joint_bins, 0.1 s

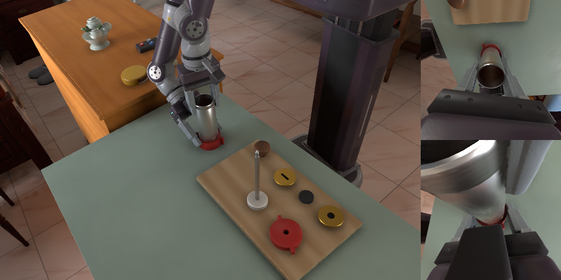R joints -12 97 7 45 -115 -58 39, 486 78 806, -18 74 -64, 97 23 -1, 67. L joints -14 53 15 87 0 25 -83, 484 84 922, 0 0 -100, 99 -12 0, 54. Torso joints 829. Base. Camera 739 698 1452, -27 -65 -71, -87 48 -11

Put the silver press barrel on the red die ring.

128 128 128 128 128 128 128 156 127 128 128 127 126 129 89 119 128 128 128 128
